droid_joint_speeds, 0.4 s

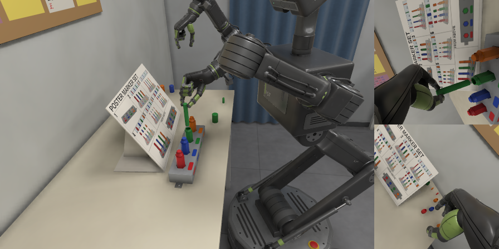R joints 128 87 -75 109 97 -103 19, 339 -425 306, 1 -1 -100, 100 9 1, 27, tips 15 18 125, 15 76 126, 7 44 74, -10 40 66, -21 39 60. L joints 121 -2 -99 115 59 -102 51, 421 -35 202, 56 62 -54, -74 67 0, 3, tips 16 -35 125, 15 -61 125, 7 -45 66, -10 -42 59, -21 -41 54. Torso joints 278. Base. Camera 544 728 599, -13 -84 -53, -98 20 -8

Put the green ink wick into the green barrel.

[0.00, 0.00, 0.00, 0.00, 0.00, 0.00, 0.00, 0.72, 0.000, 0.000, 0.000, 0.000, 0.000, 0.000, 0.000, 0.000, 0.000, 0.000, 0.000, 0.000, 0.000, 0.000, 0.000, -0.08, -0.04, -0.01, -0.02, -0.04, -0.06, -0.04, 1.00, 0.000, 0.000, 0.000, 0.000, 0.000, 0.000, 0.000, 0.000, 0.000, 0.000, 0.000, 0.000, 0.000, 0.000, 0.000, 0.000, 0.000, 0.000, 0.000]
